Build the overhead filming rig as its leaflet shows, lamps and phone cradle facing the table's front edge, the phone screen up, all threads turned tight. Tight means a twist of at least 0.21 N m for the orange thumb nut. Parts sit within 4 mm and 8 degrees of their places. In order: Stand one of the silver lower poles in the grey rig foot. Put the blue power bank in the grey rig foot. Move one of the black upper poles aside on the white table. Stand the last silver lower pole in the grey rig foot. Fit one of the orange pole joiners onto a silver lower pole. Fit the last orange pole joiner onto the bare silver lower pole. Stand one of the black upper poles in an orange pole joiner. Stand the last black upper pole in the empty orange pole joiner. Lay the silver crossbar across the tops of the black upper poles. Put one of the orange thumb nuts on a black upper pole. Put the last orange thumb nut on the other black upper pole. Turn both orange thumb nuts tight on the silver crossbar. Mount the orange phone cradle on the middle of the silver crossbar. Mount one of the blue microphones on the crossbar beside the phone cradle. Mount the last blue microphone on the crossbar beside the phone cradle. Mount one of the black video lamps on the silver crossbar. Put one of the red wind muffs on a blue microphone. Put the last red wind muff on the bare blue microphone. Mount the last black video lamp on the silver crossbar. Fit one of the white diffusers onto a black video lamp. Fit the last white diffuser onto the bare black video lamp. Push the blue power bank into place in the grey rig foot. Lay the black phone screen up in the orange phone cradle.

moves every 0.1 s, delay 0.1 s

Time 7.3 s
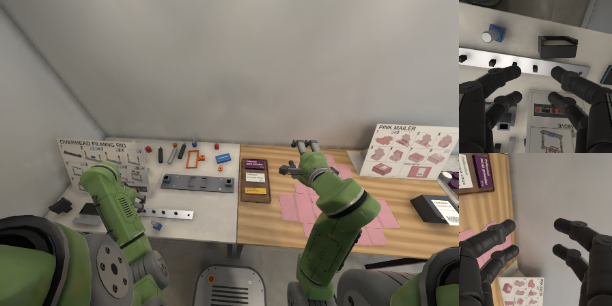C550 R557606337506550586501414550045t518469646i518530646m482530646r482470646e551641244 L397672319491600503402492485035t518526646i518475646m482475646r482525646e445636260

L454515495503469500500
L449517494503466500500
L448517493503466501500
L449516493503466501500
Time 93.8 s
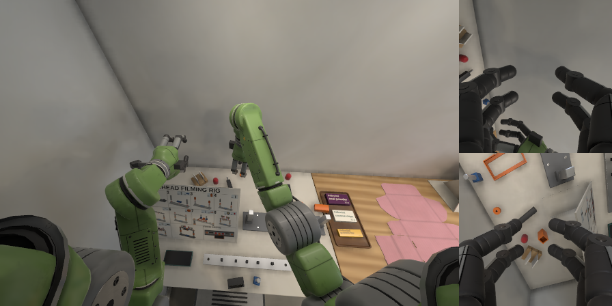C550 R511637350504600498463499407031t519477647i518524647m482524646r482476646e534599284 L459607344506550587501413550045t519531646i518469646m482470646r482531647e451634238

R464516512500499499500e480499514
R466531509e483512509 Le500500501
R471540505502500501500
R475543502
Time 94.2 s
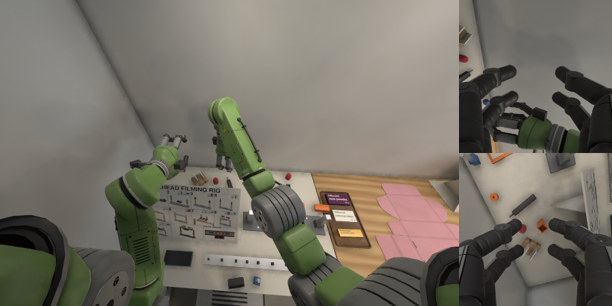C550 R498643354506600497465499406031t519477647i518524647m482524646r482476646e528599289 L459607343506550586501413550045t519531646i518469646m482470646r482531647e452633238

R478546500502501502500
R480548499502501503500e494527499 Le500499500
R483550499
R486550499501501502500
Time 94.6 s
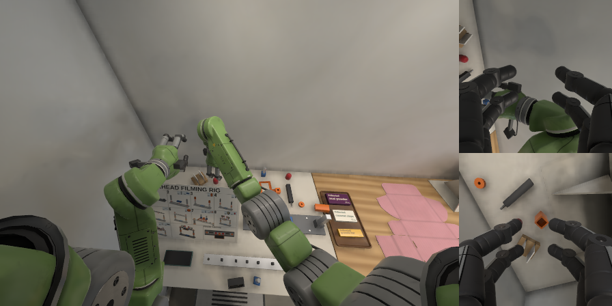C550 R488662355504600498464500407031t519477647i518524647m482524646r482476646e524610290 L459606343506550586501413550045t519531646i518469646m482470646r482531647e452633238

R487550498501501503500
R488549498502501503500
R490544498
R492536498501501502500
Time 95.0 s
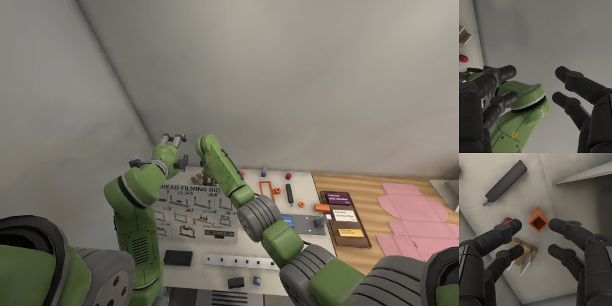C550 R481685355502600499463500407031t519477647i518524647m482524646r482476646e521620291 L459606343506550586501413550045t519531646i518469646m482470646r482531647e452633238

R494525497
R497515498
R500507499501500501500
hold
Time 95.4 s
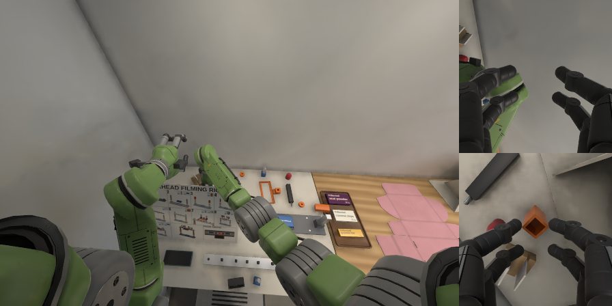C550 R478694355501600499462500407031t519477647i518524647m482524646r482476646e520622291 L459606343506550586501413550045t519531646i518469646m482470646r482531647e452633238

hold
hold
hold
hold
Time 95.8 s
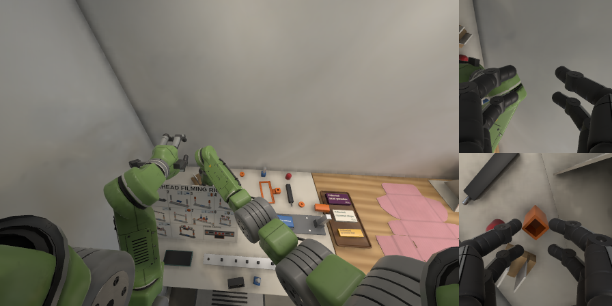C550 R478695355500600500462500407031t519477647i518524647m482524646r482476646e520622291 L459606343506550586501413550045t519531646i518469646m482470646r482531647e452633238

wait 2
R501507499
R501514499
R501517498
R501516499
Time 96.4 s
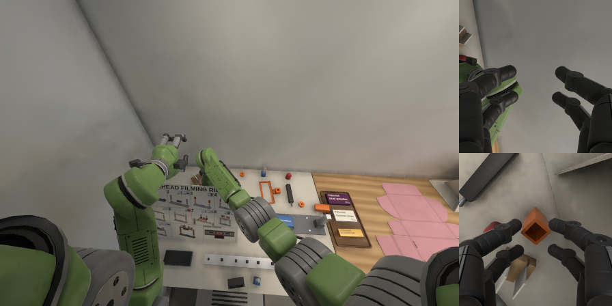C550 R478699355500600500462500407031t519477647i518524647m482524646r482476646e520622291 L459606343506550586501413550045t519531646i518469646m482470646r482531647e452633238

R501517498
R501516499
R501509499
hold
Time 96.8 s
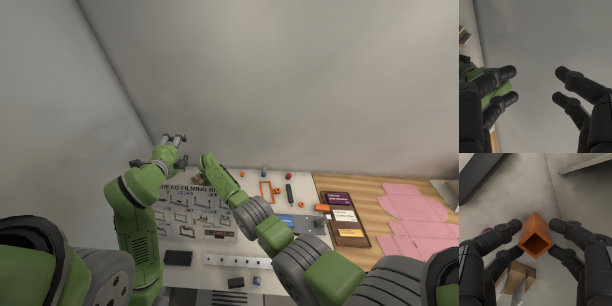C550 R478706355500600500462500407031t519477647i518524647m482524646r482476646e519623292 L459606343506550586501413550045t519531646i518469646m482470646r482531647e452633238

R501499499
Rt500503500i500497500m500498500r500502500
Rt500506500i500495500m500496500r500505500
Ri500495500
Rt500506500i500495500m500496500r500505500
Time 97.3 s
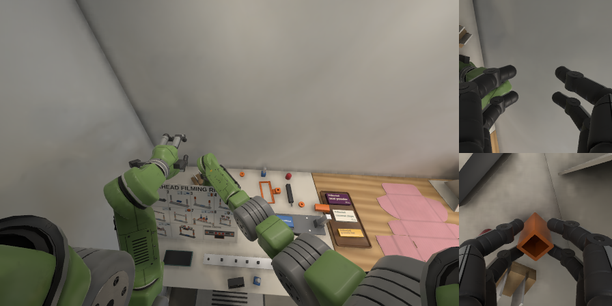C550 R478706355500600500462500407023t519481647i518520647m482521646r482480646e519623292 L459606343506550586501413550045t519531646i518469646m482470646r482531647e452633238

Rt500506500i500495500m500496500r500505500
Rt500506500i500495500m500496500r500505500
Rt500506500i500495500m500496500r500505500
Rt500506500i500495500m500496500r500505500
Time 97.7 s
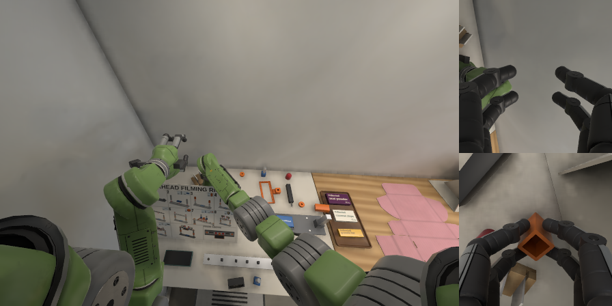C550 R478706355500600500462500407011t519488647i518515647m482517646r482485647e519623292 L459606343506550586501413550045t519531646i518469646m482470646r482531647e452633238

Rt500506500i500495500m500496500r500505500
Rt500500499i500499499m500501500r500505500
Rt500506497i500491496m500492497r500508497
Rt500515492i500477489m500478490r500521490
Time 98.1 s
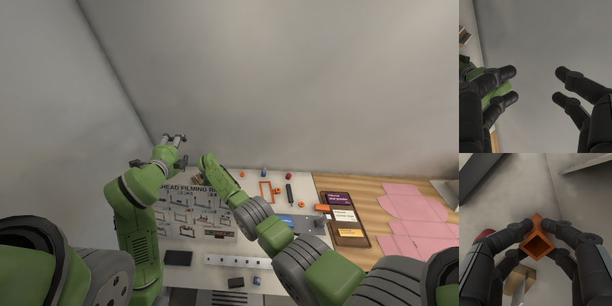C550 R478706355500600500462500407007t519490647i518514647m482516647r482488647e519623292 L459606343506550586501413550045t519531646i518469646m482470646r482531647e452633238

Rt500523487i500468482m500468482r500529482
Rt500518491i500474487m500475488r500524487
R500498499
R501492499t499516492
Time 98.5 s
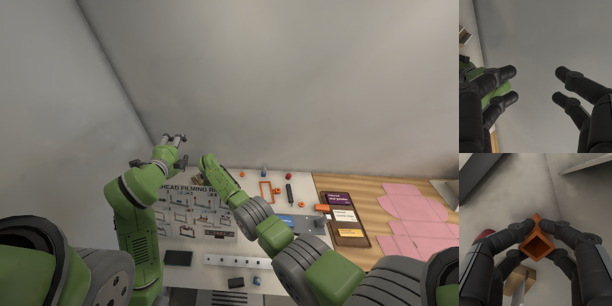C550 R478706355500600500462500407002t519493646i518511646m482513645r482490646e519623292 L459606343506550586501413550045t519531646i518469646m482470646r482531647e452633238

R501485499
R501482498
R501483499
R501489499
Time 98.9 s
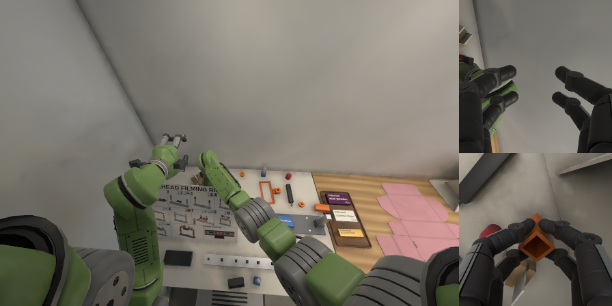C550 R478700355500600500462500407002t519493646i518511646m482513645r482490646e520623291 L459606343506550586501413550045t519531646i518469646m482470646r482531647e452633238

hold
hold
hold
R509492504500501500500
R519484510500502500500
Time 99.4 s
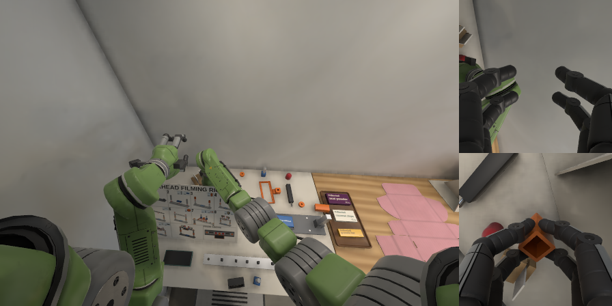C550 R479699355500600500462500407002t519493646i518511646m482513645r482490646e521623291 L459606343506550586501413550045t519531646i518469646m482470646r482531647e452633238

R529477516500504501500
R536473520500505500500
R539470523500505500500
R539469522500505500500t499518490i500472485m500473486r500526485
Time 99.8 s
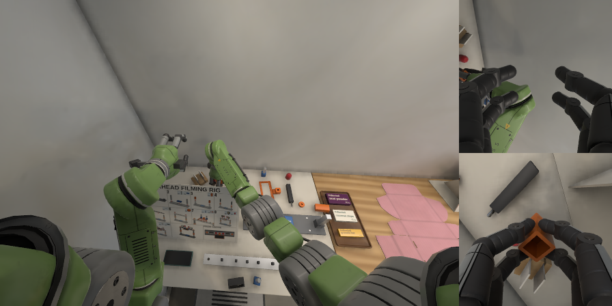C550 R492688363500600500457500410002t519493646i518511646m482513645r482490646e527620294 L459606343506550586501413550045t519531646i518469646m482470646r482531647e452633238

R538470518500505500500t499521488i501469482m501470484r501530482
R537473513500505499500t499518490i501472485m501474486r501526485
R537475505500505499500t499520489i501469482m501471484r501530482
R536478497500505499500t499523487i501466479m501468481r501532479
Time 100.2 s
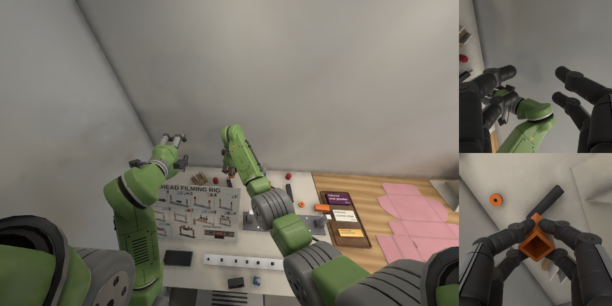C550 R506677370499600500451500413002t519493646i518511646m482513645r482490646e532617297 L459606343506550586501413550045t519531646i518469646m482470646r482531647e452633238

R536481488500505500500m501468481
R535484480500505500500m501468481r501532479
R534487471499505499500i501466479m501468481r501532480
R533490464499505499500
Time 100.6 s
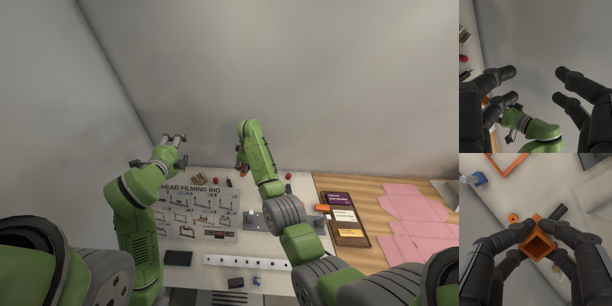C550 R523668365499600501444500417001t519493646i518511646m482513645r482490645e541619288 L459606343506550586501413550045t519531646i518469646m482470646r482531647e452633238

R532492460499505500500
R530493458499505500500
R524495458499505499500
R518498458499505499500
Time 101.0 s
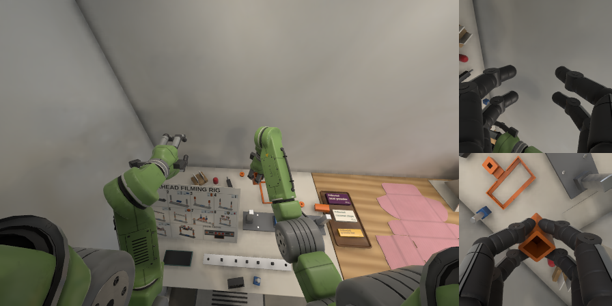C550 R535665350499600501438500421001t519493646i518511646m482513645r482490645e546621276 L459606343506550586501413550045t519531646i518469646m482470646r482531647e452633238

R508501460499505499500
R498503462499505499500
R488506465499505499500
R480509467499505500500
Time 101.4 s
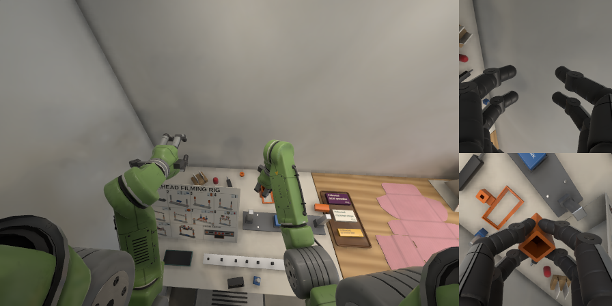C550 R538665332500600501431501427001t519493646i518511646m482513645r482490645e549624256 L459606344506550586501413550045t519531646i518469646m482470646r482531647e452633239

R476510471499504500500
R476509478499503500500
R482507485t498520489i501469482m501471484r501529482
R488505491500501501500t498517491i501472485m501474486r501526485
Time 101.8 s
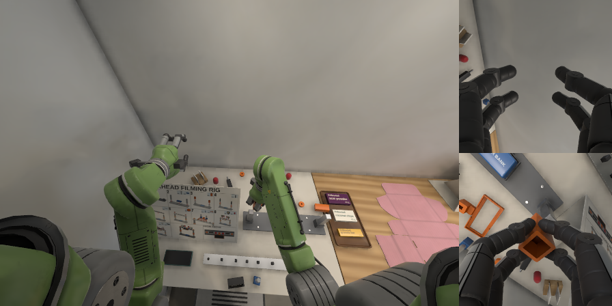C550 R529669321501600501428501431001t519493646i518511646m482513645r482490645e549628250 L459606344506550586501413550045t519531646i518469646m482470646r482531647e452633239

R494502496500501501500t498515492i501475487m501477488r501523487
Ri501475487m501477489r501523488
Ri501475487m501477489r501523488
Ri501476487m501477489r501523487
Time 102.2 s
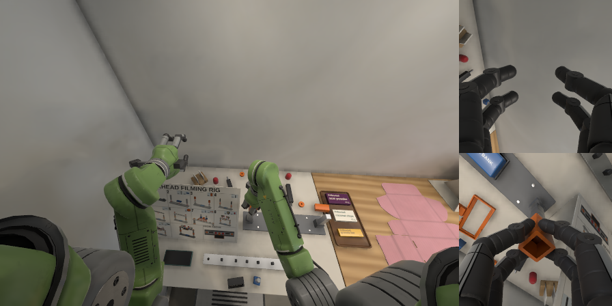C550 R526670320500600501427501432002t519493646i518511646m482513645r482490646e549628249 L459606344506550586501413550045t519531646i518469646m482470646r482531647e452633239

Ri501476487m501477488r501523487
Ri501476487m501477488r501523487
Ri501476487m501477488r501523487
R499500499i501476487m501477488r501523487
Ri501476487m501477488r501523487
Ri501476487m501477488r501523487
Ri501476487m501477488r501523487
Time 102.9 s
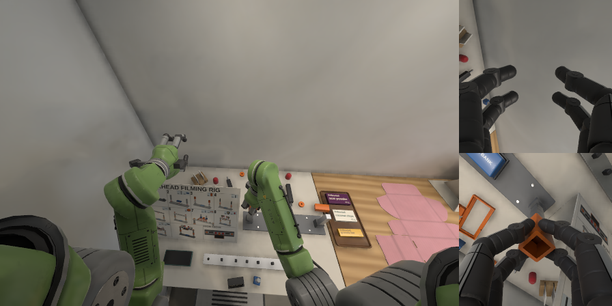C550 R526670320500600501427500432002t519493646i518511646m482513645r482490645e549628249 L459606344506550586501413550045t519531646i518469646m482470646r482531647e452633239

Ri501476487m501477488r501523487
R500502499i501476487m501477488r501523487
R500506499499501499500i501476487m501477488r501523487
R500508499i501476487m501477488r501523487
R500508499i501476487m501477488r501523487
R500507499i501476487m502477488r501523487
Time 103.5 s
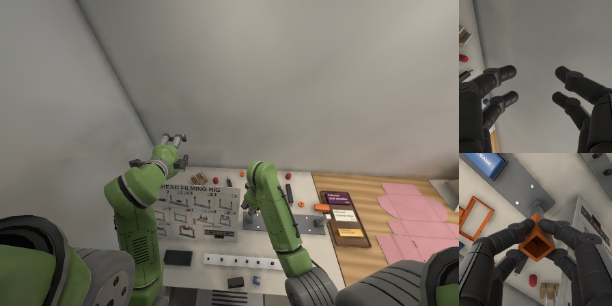C550 R526672320501600500426500432002t519493646i518511646m482513645r482490645e549629249 L459606344506550586501413550045t519531646i518469646m482470646r482531647e452633239

R500506499i502476487m502477488r501523487
R500505499i502476487m502477488r502523487
Ri502476487m502477488r502523487
Ri502476487m502477488r502523487
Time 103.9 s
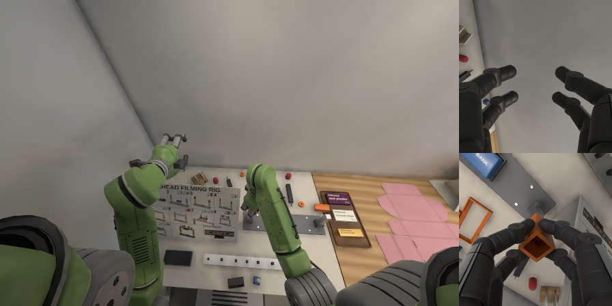C550 R526675320501600500426500432002t519493646i518511646m482513645r482490645e549631249 L459606344506550586501413550045t519531646i518469646m482470646r482531647e452633239

Ri502476487m502477488r502523487
Ri502476487m502477488r502523487
R500502499i502476487m502477488r502523487
R500507499i502476487m502477488r502523487
R500510499i502476487m502477488r502523487
R501510499i502476487m502477488r502523487
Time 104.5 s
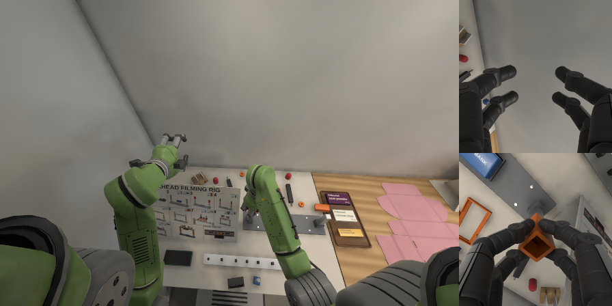C550 R526677319501600500426500432002t519493646i518511646m482513645r482490645e549632248 L459606344506550586501413550045t519531646i518469646m482470646r482531647e452633239

R500509500i502476487m502477488r502523487
R500509500500500501500i502476487m502477488r502523487
R500506499t499508496i501487494m501488495r501512494
Rt500500501i500499500m500499500r500501500
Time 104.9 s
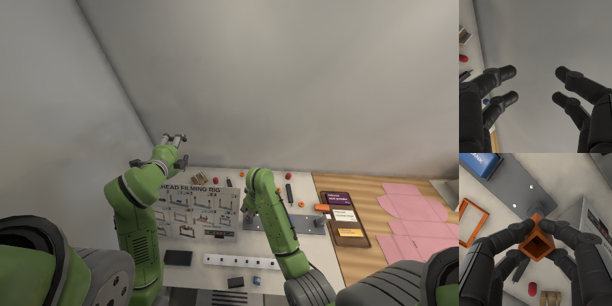C550 R526681320500600500426500432002t519493646i518511646m482513645r482490645e549634248 L459606344506550586501413550045t519531646i518469646m482470646r482531647e452633239

R501502499t500499500i500501500m500501500r500499500
Rt500499500i500501500m500501500r500499500
Rt500498499i500502500m500502500r500499500
Rt500497500i500502500m500502500r500498500
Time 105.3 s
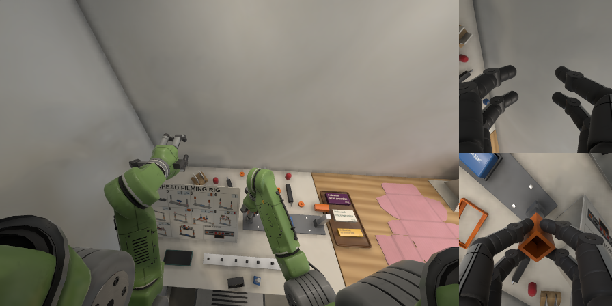C550 R526681320500600500426500432006t519491646i518513646m482515646r482488646e550634248 L459606344506550587501413550045t519531646i518469646m482470646r482531647e452633239

Rt499488500i500509500m500510500r500490500
Rt499484500i500512500m500513500r500487500
Rt499489500i500510500m500511501r500490501
Rt500496500i500504500m500503501r500496501
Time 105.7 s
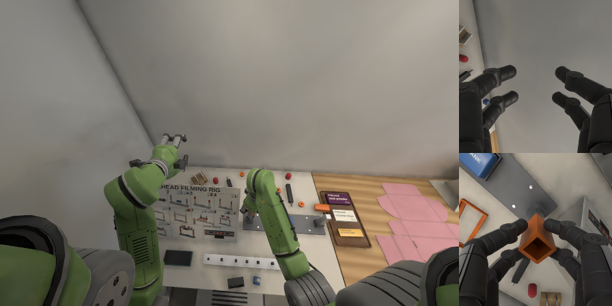C550 R526682320500600499426500432028t518478646i518522646m482524646r482478646e549634248 L459606344506550586501413550045t519531646i518469646m482470646r482531647e452633238

R500495499m500498500
R500488499i500498500m500496500r500501500
R502479500t500494500i500506500m500504500r500494500
R506472503500499499500
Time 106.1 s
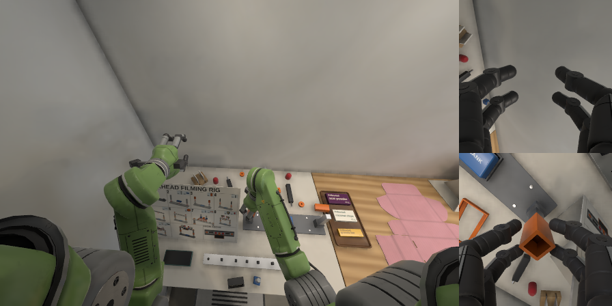C550 R526678319500600500426500432031t519476646i518524646m482525646r482476647e549632248 L459606344506550586501413550045t519531646i518469646m482470646r482531647e452633239

R515470509500496499500
R527472515500493499500
R536477520499492499500
R541482522499491498500
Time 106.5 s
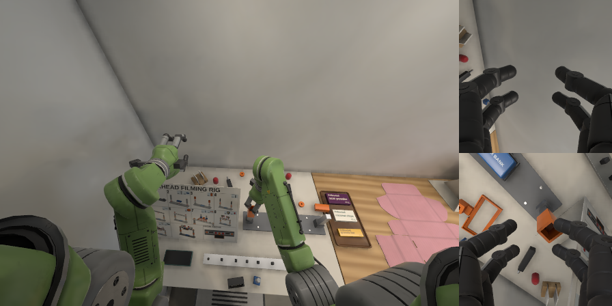C550 R535666325501600500431500427043t518471646i518530646m482530646r482470647e549624254 L459606344506550587501413550045t519531646i518469646m482470646r482531647e452633239

R545488521500490498500
R547494519500489498500
R549500517500490498500e508491514
R549506514501490499500 Le500500500
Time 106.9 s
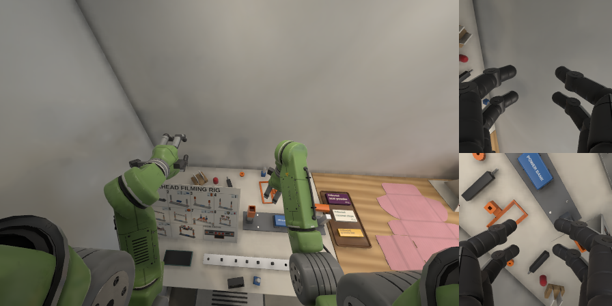C550 R554662334503600499443500418044t518470646i518530646m482530646r482470647e552619261 L459606344506550586501413550045t519531646i518469646m482470646r482531647e452632238

R550510510501490499500
R550514507501491499500
R549516506501491499500
R548519503501492499500
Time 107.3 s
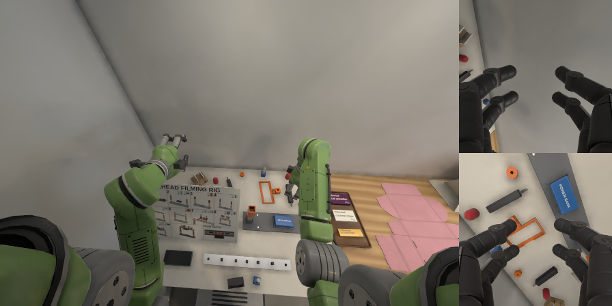C550 R573666338503600500454501411044t518470646i518530646m482530646r482470647e555620264 L459606344506550586501413550045t519531646i518469646m482470646r482531647e452633238

R548521500501492498500
R547524497502492498500
R544527496502493499500
R542530494502494499500
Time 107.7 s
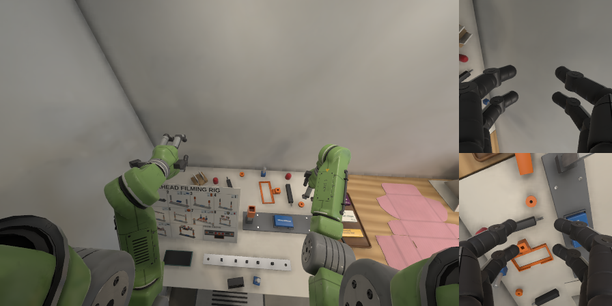C550 R596677338504600501466502406044t518470646i518530646m482530646r482470647e563623268 L459607344506550586501413550045t519531646i518469646m482470646r482531647e451633238

R540533492502494498500
R538536491502494498500
R533533491502495499500
R528528492501496499500
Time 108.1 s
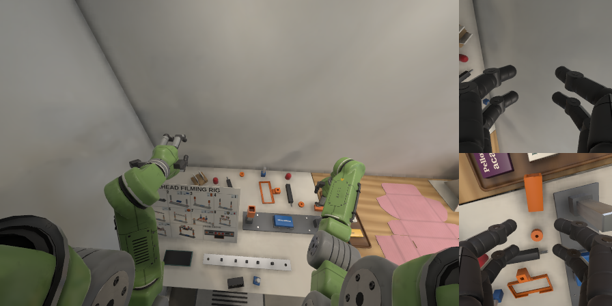C550 R614691335504600503475504403044t518470646i518530646m482530646r482470647e569628269 L459607344506550586501413550045t519531646i518469646m482470646r482531647e451633238

R520521494501497499500
R512514496501498499500
R506507497
R502503498
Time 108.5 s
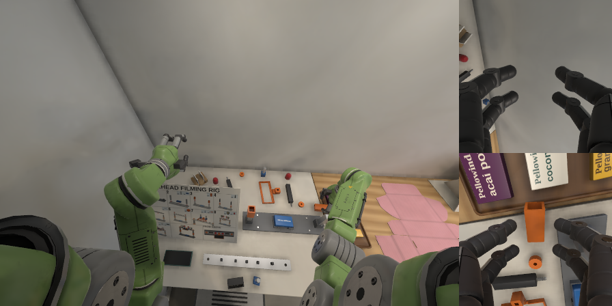C550 R622700333504600504479505402044t518470646i518530646m482530646r482470647e572629270 L459606343506550586501413550045t519531646i518469646m482470646r482531647e451633238

R499500499501500499500
R499499500
hold
R499504501e501497503
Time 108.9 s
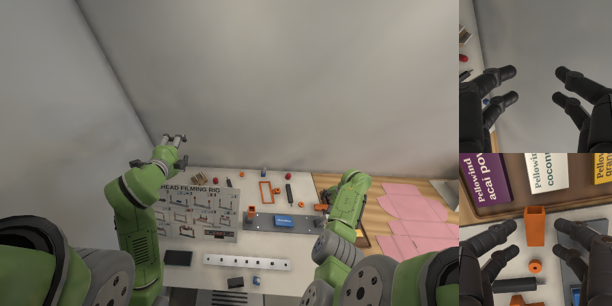C550 R622700333505600505479506402044t518470646i518530646m482530646r482470647e572629270 L459606344506550586501413550045t519531646i518469646m482470646r482531647e451633238

R499512502499500500500
R499517502
R499518501
R499517499
